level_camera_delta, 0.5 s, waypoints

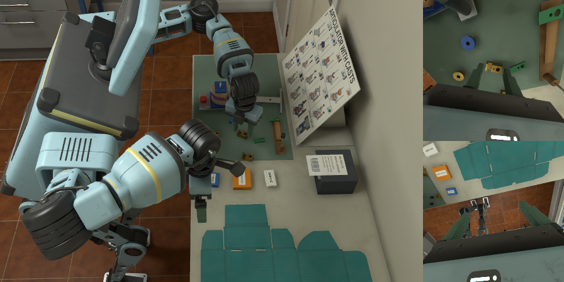R -36 928 583, 0 100 0, 2 0 -100, 110. L 89 1173 995, 0 100 1, 87 0 -49, 44. Base. Camera 1206, -1 78 63, 100 1 0

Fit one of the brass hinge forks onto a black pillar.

R500500500 L500515500500500500485 B500500500
